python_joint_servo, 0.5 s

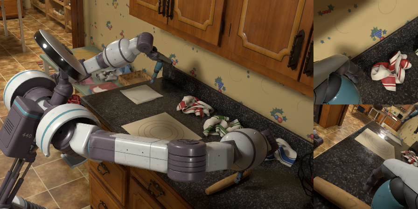R joints -14 112 30 86 146 -73 -93, 656 -515 967, 0 0 -100, 3 100 0, 61, tips 22 18 153, 30 98 155, 6 101 155. L joints 107 40 -52 102 54 -98 47, 813 170 1110, 0 0 -100, -100 0 0, 119, tips 22 14 152, 30 -130 154, 6 -130 154. Torso joints 379. Base. Camera -399 -1274 1957, 56 68 -47, 79 -61 6
right.servo_j([-0.244, 1.955, 0.523, 1.492, 2.547, -1.266, -1.625])
right.gripper.move(0.061)
right.move_thumb(0.022, 0.018, 0.153)
right.move_index(0.030, 0.098, 0.155)
right.move_middle(0.006, 0.101, 0.155)
left.servo_j([1.871, 0.690, -0.899, 1.787, 0.940, -1.705, 0.823])
left.gripper.move(0.119)
left.move_thumb(0.022, 0.014, 0.152)
left.move_index(0.030, -0.130, 0.154)
left.move_middle(0.006, -0.130, 0.154)
torso.move(0.379)
base.move(0.000, 0.000, 0.000)

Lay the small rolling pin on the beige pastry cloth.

right.servo_j([-0.290, 1.954, 0.527, 1.491, 2.550, -1.231, -1.653])
right.gripper.move(0.051)
right.move_thumb(0.021, 0.024, 0.153)
right.move_index(0.030, 0.093, 0.154)
right.move_middle(0.006, 0.096, 0.154)
